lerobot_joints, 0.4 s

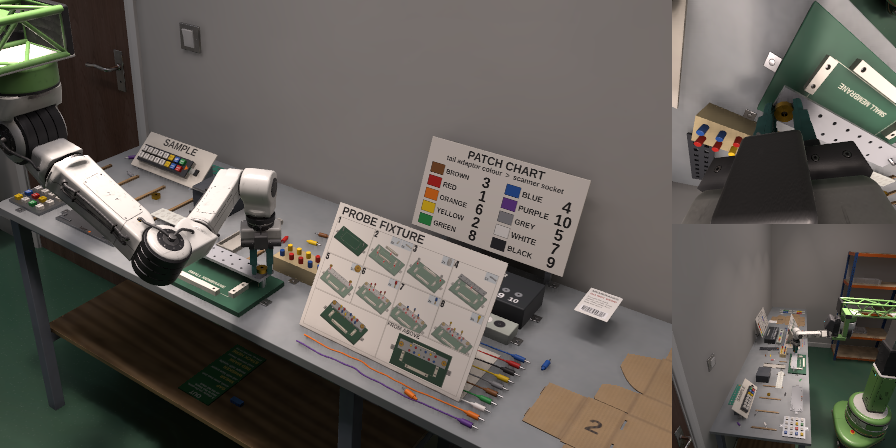R joints 91 61 -98 113 60 -94 162, 705 -278 69, 0 0 -100, -66 75 0, 26. Torso joints 472. Base. Camera -480 -1333 1079, 71 50 -49, 59 -81 3
{"j1.pos": 90.7, "j2.pos": 60.6, "j3.pos": -98.3, "j4.pos": 113.3, "j5.pos": 59.8, "j6.pos": -94.4, "j7.pos": 162.3, "grip.pos": 28, "t1.pos": 471.9, "forward.pos": 0.0, "left.pos": 0.0, "turn_left.pos": 0.0}

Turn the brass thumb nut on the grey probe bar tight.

{"j1.pos": 90.7, "j2.pos": 59.6, "j3.pos": -97.6, "j4.pos": 112.9, "j5.pos": 59.1, "j6.pos": -95.0, "j7.pos": 168.6, "grip.pos": 0, "t1.pos": 472.3, "forward.pos": 0.1, "left.pos": 0.0, "turn_left.pos": 0.0}
